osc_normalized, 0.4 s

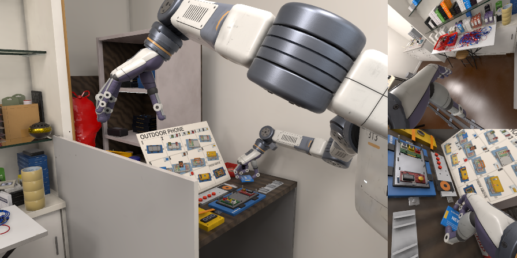R 248 -749 839, 0 0 -100, 100 9 0, 31, tips 15 16 112, 15 78 113, 7 45 63, -10 42 56, -22 42 51. L 618 -93 1225, 0 0 -100, -100 0 0, 96, tips 15 12 123, 21 -106 124, 4 -106 125, -13 -107 122, -28 -104 102. Base. Camera 498 531 1311, -1 -98 -18, -100 1 -1

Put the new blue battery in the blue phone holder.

[0.114, 0.299, 0.166, -0.001, 0.003, -0.336, 0.68, 0.000, 0.000, 0.000, 0.000, 0.000, 0.000, 0.000, 0.000, 0.000, 0.000, 0.000, 0.000, 0.000, 0.000, 0.000, 0.000, 0.000, 0.000, 0.000, 0.000, 0.000, -1.00, 0.000, 0.000, 0.000, 0.000, 0.000, 0.000, 0.000, 0.000, 0.000, 0.000, 0.000, 0.000, 0.000, 0.000, 0.000, 0.000, 0.000, 0.000]
